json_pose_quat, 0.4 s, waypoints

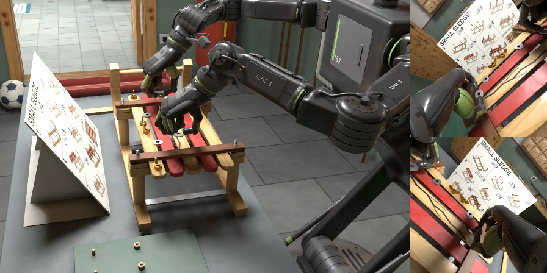R 588 -107 176, -2 -1 -100, 98 21 -2, 9, tips 18 30 107, 18 63 108, 7 45 63, -10 42 56, -22 42 51. L 587 114 175, -1 0 -100, -98 19 1, 9, tips 18 -30 107, 18 -63 108, 6 -45 62, -10 -43 56, -22 -42 51. Base. Camera 791 1019 703, -25 -83 -49, -96 26 4
{"right": {"position": [0.588, -0.107, 0.176], "rotation": [0.004, -0.629, -0.777, 0.008], "gripper": 0.009, "thumb": [0.018, 0.030, 0.107], "index": [0.018, 0.063, 0.108], "middle": [0.007, 0.045, 0.063], "ring": [-0.010, 0.042, 0.056], "little": [-0.022, 0.042, 0.051]}, "left": {"position": [0.587, 0.114, 0.175], "rotation": [0.005, 0.635, -0.773, -0.005], "gripper": 0.009, "thumb": [0.018, -0.030, 0.107], "index": [0.018, -0.063, 0.108], "middle": [0.006, -0.045, 0.062], "ring": [-0.010, -0.043, 0.056], "little": [-0.022, -0.042, 0.051]}, "base": [0.000, 0.000, 0.000]}

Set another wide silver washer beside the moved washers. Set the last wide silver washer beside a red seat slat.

{"right": {"position": [0.629, -0.100, 0.151], "rotation": [-0.002, -0.650, -0.760, 0.005], "gripper": 0.000, "thumb": [0.018, 0.034, 0.105], "index": [0.018, 0.057, 0.106], "ring": [-0.011, 0.042, 0.056], "little": [-0.021, 0.042, 0.051]}, "left": {"position": [0.628, 0.106, 0.151], "rotation": [0.001, 0.656, -0.755, 0.002], "gripper": 0.000, "thumb": [0.018, -0.035, 0.104], "index": [0.018, -0.058, 0.106], "middle": [0.006, -0.044, 0.063], "ring": [-0.010, -0.044, 0.055], "little": [-0.021, -0.041, 0.051]}}
